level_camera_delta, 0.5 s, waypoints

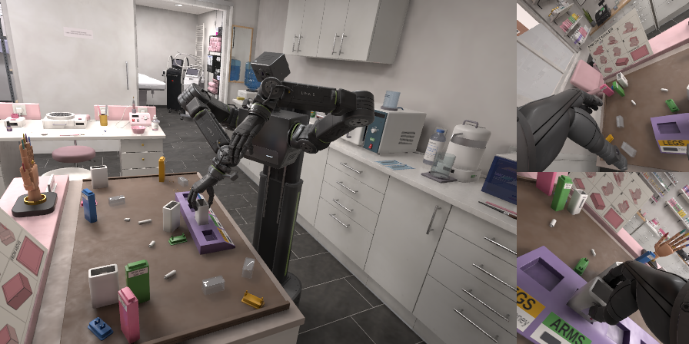R -147 510 954, 2 100 0, -90 2 -43, 31, tips 12 17 104, 18 61 105, 3 62 105, -10 61 102, -23 61 92. L -23 268 833, 0 100 0, 57 0 82, 81, tips 13 10 103, 18 -89 104, 3 -90 105, -11 -90 102, -24 -88 86. Base. Camera 1452, 4 35 93, 99 -10 0

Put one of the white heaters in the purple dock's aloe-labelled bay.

R500500500500500500507t500496500i500504500m500504500r500503500l500503500 L500500500500500500500 B500500500
